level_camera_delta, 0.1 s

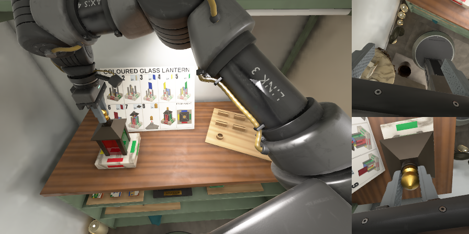R -239 318 340, 0 100 0, 12 0 -99, 26. L -343 133 49, -12 98 12, 97 9 24, 110. Base. Head -21 44. Camera 540, 0 69 72, 100 0 0

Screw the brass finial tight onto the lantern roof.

R500501500500555499498 L500500500 B500500500 E501500
